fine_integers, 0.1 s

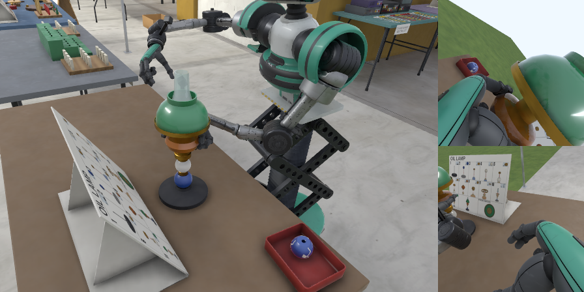R 478 -169 200, -27 64 -72, 92 40 0, 75, tips 15 1 125, 24 92 126, 6 91 125, -10 40 66, -22 39 60. L 520 221 184, 69 73 1, 73 -69 0, 89, tips 15 5 124, 23 -100 126, 6 -96 125, -10 -40 66, -21 -39 59. Base. Camera 726 886 618, -35 -76 -55, -92 39 5
47843,-16922,20045,-13432,-20424,-5461,7513,1523,130,12465,2369,9160,12585,582,9127,12544,-1026,4005,6577,-2180,3869,5997,51967,22061,18351,-17310,-7401,-17502,8877,1466,537,12401,2341,-10043,12597,597,-9636,12522,-977,-4016,6606,-2149,-3879,5943,0,0,0

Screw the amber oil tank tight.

47835,-16883,20025,-13435,-20425,-5453,7544,1522,160,12460,2367,9174,12584,580,9140,12545,-1032,3997,6601,-2152,3865,6006,51983,22205,18215,-19245,-4939,-19465,7165,1566,-963,12601,2341,-9743,12697,597,-9136,12522,-977,-4016,6306,-2049,-3879,5743,1,-1,-2
